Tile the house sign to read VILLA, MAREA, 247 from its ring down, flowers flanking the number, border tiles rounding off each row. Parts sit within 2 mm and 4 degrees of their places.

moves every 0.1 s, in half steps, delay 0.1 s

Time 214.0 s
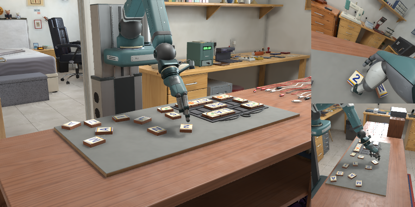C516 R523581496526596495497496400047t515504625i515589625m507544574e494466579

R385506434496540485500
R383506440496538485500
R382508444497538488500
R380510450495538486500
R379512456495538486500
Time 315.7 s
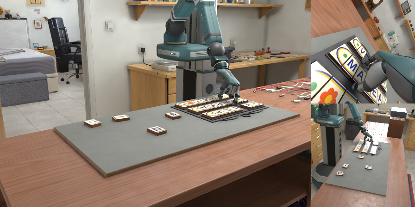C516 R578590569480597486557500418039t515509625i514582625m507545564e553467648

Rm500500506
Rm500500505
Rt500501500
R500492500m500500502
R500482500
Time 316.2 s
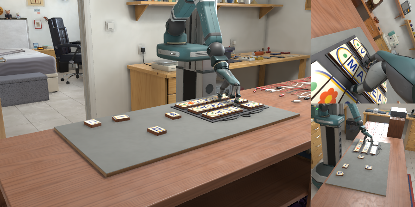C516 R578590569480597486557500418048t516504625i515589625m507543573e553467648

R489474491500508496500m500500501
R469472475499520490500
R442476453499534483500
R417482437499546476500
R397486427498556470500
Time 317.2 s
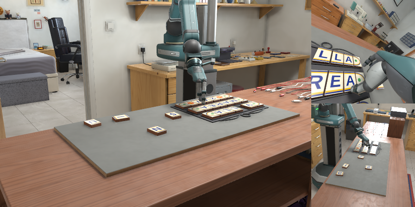C516 R544581545510599487492488401048t515504625i515589625m507543574e535470642

R362504452489554469500
R362504459486552470500
R360506467486550470500
R358508473485548471500
R358512480485546471500
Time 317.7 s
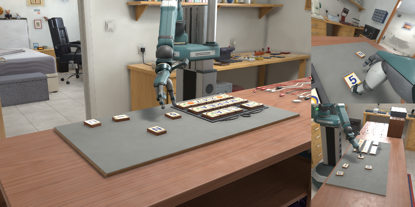C516 R509582532527591468443489419048t515504625i515589625m507544574e519480639

R358514485484546473500
R368516491485542476500
R383518496485536479500
R409518501489526484500
R438518503492518490500
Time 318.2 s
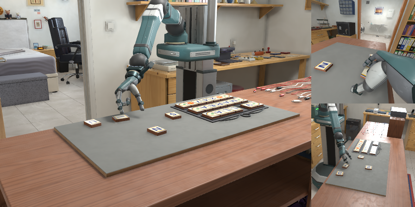C516 R476585527531578445415497448048t515504625i515589625m507544574e505491638

R465514503494510494500
hold
hold
hold
hold
hold
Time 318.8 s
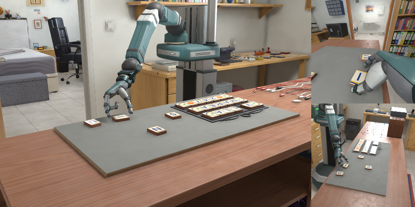C516 R467588527530574439410500456048t515504625i515589625m507544574e501496638

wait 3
R501510498
R503518495
R504520498
R501512498t500505500i500493500
R500508500t500511500i500487500
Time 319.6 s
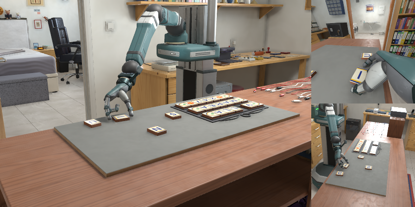C516 R467591527530574440410500455048t515504625i515589625m507544574e501499637

hold
Rt500510500i500488500
Rt499499500i500499500
Rt499505499i500493499m500500499
R502502501500500500500t500513499i501486498m500500497
Rt500519497i501480496
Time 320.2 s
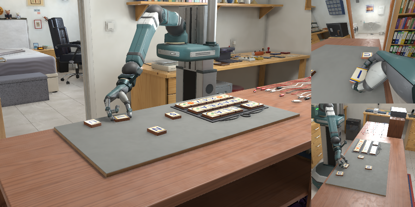C516 R467591526530573439410500455036t516511625i515579626m507544574e501500637

Rm500500497
Rt500521497i502479496m500500497
Rm500500497
Rm500500497
R500500500
R500496500m500500497
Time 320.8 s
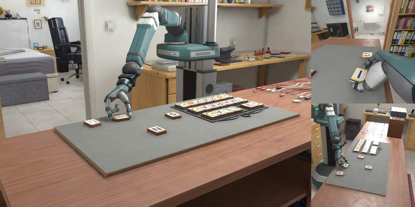C516 R467591527530573439410500455033t516512624i515577625m507544568e501499637

R500488500
R500478500
R504470500m500500497
R527470496502492504500
R556472491507482512500
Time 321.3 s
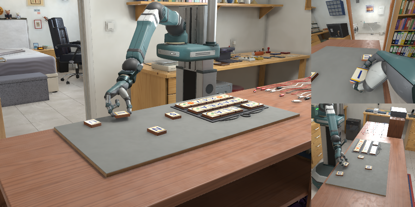C516 R468587527531574439411500455034t515512624i515577625m507544564e502496638

R591476487512472518500t502521497m500501499
R619478489515464521500
R636480492514458526500
R644482498515454529500
R650484504515452529500
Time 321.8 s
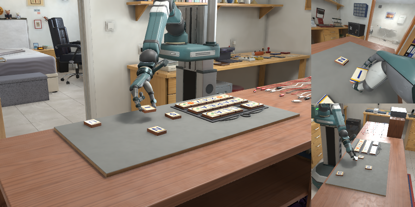C516 R492582525531584456426492433034t515512624i515577625m507545563e512487637

R652486508513450528500
R652490515512450529500
R652492522512448529500
R650492530511448531500
R648494536508446531500
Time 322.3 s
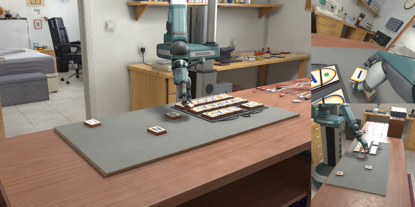C516 R534579530519596481472487405034t516512624i515577625m507545563e529480638

R648496543508444531500
R647500549507442530500
R645502555506442532500
R642504560504442531500
R624506558502446527500
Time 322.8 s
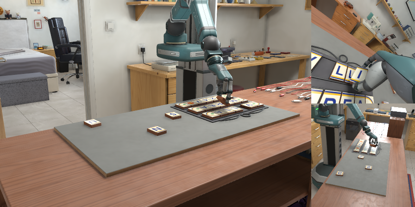C516 R571579543497600491527492404034t516512624i515577625m507545563e546474641

R601512553502454523500
R571516541502468516500
R545516526501480510500
R525510513
hold
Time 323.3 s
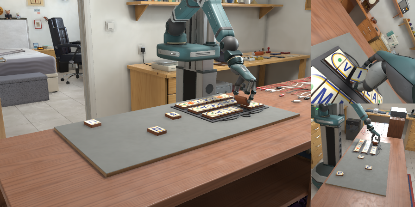C516 R590582553483598488557500418034t516512624i515577625m507545563e557474645

R502498501501500498500
hold
Rt502519498i502482497
R500500500500500500500t501515499i501485498
Rt501513499i501487498
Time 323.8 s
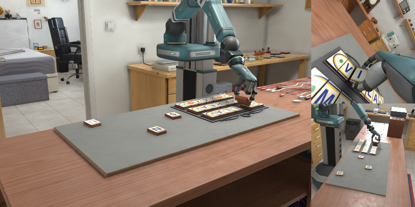C516 R591582553484598489557500418034t516512624i515577625m507545563e557474645

Rt501511499i501488499
Rt501510499i501490499
Rt500509499
Ri501491499
Rt500508499
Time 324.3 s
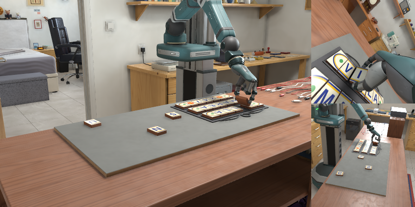C516 R591583553484598489557500418035t516512625i515578626m507545563e557474645

R499502497i501492499
R500504496i500492499
R500512496t500508500
R499518497
R500518500m500500501
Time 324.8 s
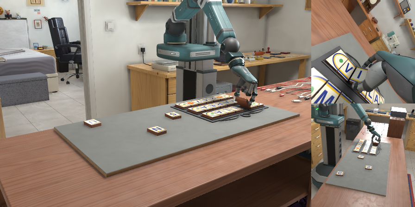C516 R591584552483598489557500418035t516511624i515578625m507545563e557475644

R499514502
R496508500i501493499
R492508497499500502500
R493508496
R495508497
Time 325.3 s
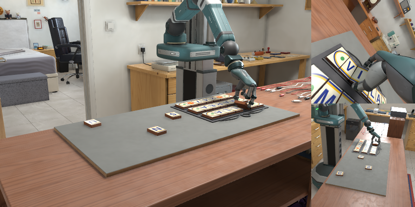C516 R590587552483598488557500418035t516511625i515577625m507545564e557477643

R498508499
R500510500
R502512501
R501510503t499508499
R501508503
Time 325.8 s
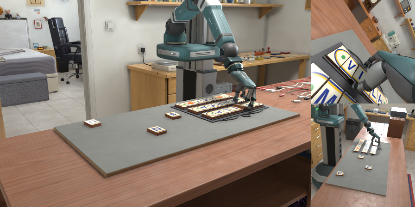C516 R590589552483598488557500418035t515511625i515578625m507545564e557478642

hold
hold
hold
hold
R502500501497494505500t503508500
R502498501495488508500
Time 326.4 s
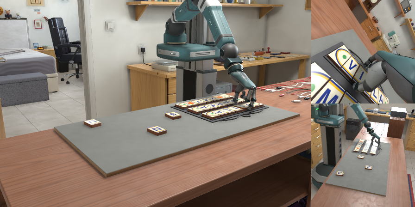C516 R590590552483598488557500418035t514511624i515578625m507545564e558479642

R500502500496490507500
R500506500
R500506500
hold
hold
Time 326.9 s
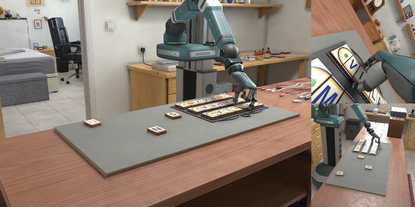C516 R590590552480597484562500421035t515511624i515578625m507545564e558479642

hold
hold
R500500500499498502500
R498496499
R498498499
R498504499
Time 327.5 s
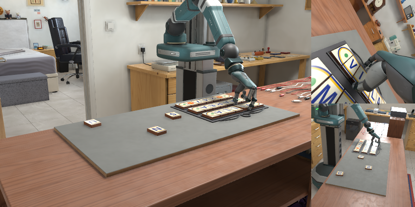C516 R590589552479597484562500422035t516511624i515578625m507545564e558479642

hold
R500504500
hold
hold
hold
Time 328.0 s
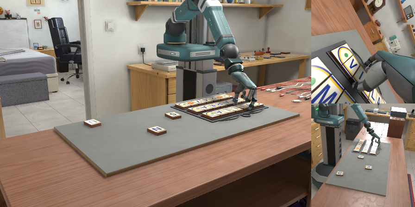C516 R590590552479597484562500422035t516511624i515578625m507545564e558479642

R500498500499498502500
R498496499
R499500497t499508500
R498504499
R500504500
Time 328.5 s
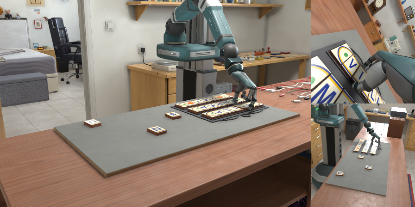C516 R590589551479596483563500422035t516511625i515578625m507545564e558479642

R500504500
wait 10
Rt500504500i501496500
Rt499500500i500499500
Rt500498500i500502500
Rt500496500i500504500
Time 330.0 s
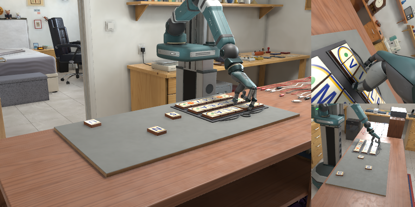C516 R590590551479596483563500422036t516510625i515578625m507545564e558479642

Rt500491500i500511500m500499503
Rt500490500i500511500m500499506
Rt500491499i500507500m500500506
Rm500500506
Rm500500505
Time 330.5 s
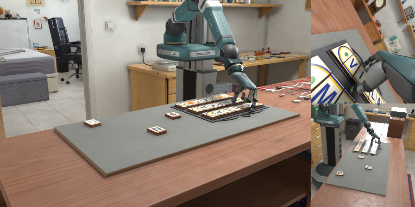C516 R590590551479596483563500422052t515501624i515590625m507544569e558479642

Rt500503500
R500492500t500504500
R500480500
R488468504500502500500t500503500
R469460511500504500500m500500501
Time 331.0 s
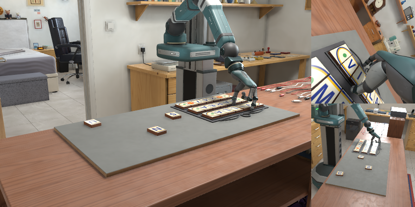C516 R590587551479596483563500422049t515503624i515590625m507544574e558478643

R445446519500508500500
R421432527500512500500
R412430534500514500500
R413436535500514500500
R428452530502510501500
